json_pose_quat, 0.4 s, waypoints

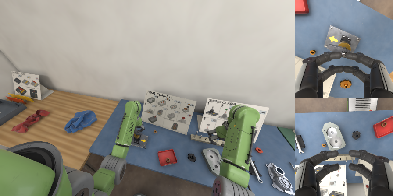R 486 -307 230, 0 0 -100, 0 100 0, 22, tips 18 -19 131, 18 19 130, -18 19 130, -18 -19 131. L 501 202 126, 0 0 -100, -36 93 0, 8, tips 18 11 130, 18 -13 130, -18 -6 130, -18 6 130. Base. Camera 115 20 835, 72 18 -67, 24 -97 0
{"right": {"position": [0.486, -0.307, 0.230], "rotation": [0.001, 0.000, -1.000, 0.000], "gripper": 0.022, "thumb": [0.018, -0.019, 0.131], "index": [0.018, 0.019, 0.130], "middle": [-0.018, 0.019, 0.130], "ring": [-0.018, -0.019, 0.131]}, "left": {"position": [0.501, 0.202, 0.126], "rotation": [0.001, -0.185, 0.983, -0.002], "gripper": 0.008, "thumb": [0.018, 0.011, 0.130], "index": [0.018, -0.013, 0.130], "middle": [-0.018, -0.006, 0.130], "ring": [-0.018, 0.006, 0.130]}, "base": [0.000, 0.000, 0.000]}

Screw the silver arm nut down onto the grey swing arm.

{"right": {"thumb": [0.018, -0.020, 0.131], "ring": [-0.018, -0.019, 0.130]}, "left": {"position": [0.498, 0.187, 0.125], "rotation": [0.002, 0.270, 0.963, -0.001], "gripper": 0.000, "thumb": [0.018, 0.005, 0.128], "index": [0.018, -0.004, 0.127], "middle": [-0.018, 0.000, 0.126], "ring": [-0.018, -0.001, 0.126]}}
